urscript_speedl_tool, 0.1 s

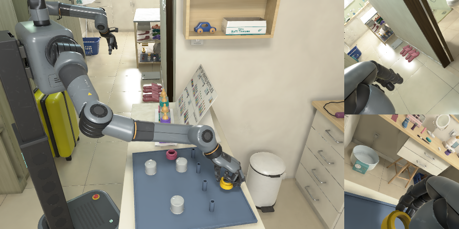R 207 707 719, 0 100 -1, 96 0 -26, 42, tips 16 16 124, 26 74 124, 6 76 124, -13 42 57. L -394 509 1706, 0 100 0, -6 0 -100, 96, tips 17 13 122, 29 -106 123, 6 -107 125, -18 -107 121. Camera 1627, 0 51 86, 100 0 0

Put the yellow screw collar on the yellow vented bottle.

speedl(in_tool([0.168, -0.121, -0.066, 0.00, -0.01, -1.14]), a=5) # right
rq_move(183) # right
set_thumb([0.000, 0.000, 0.000]) # right
set_index([0.000, 0.000, 0.000]) # right
set_middle([0.000, 0.000, 0.000]) # right
set_ring([0.000, 0.000, 0.000]) # right
speedl(in_tool([0.000, 0.000, 0.000, 0.00, 0.00, 0.00]), a=5) # left
rq_move(0) # left
set_thumb([0.000, 0.000, 0.000]) # left
set_index([0.000, 0.000, 0.000]) # left
set_middle([0.000, 0.000, 0.000]) # left
set_ring([0.000, 0.000, 0.000]) # left
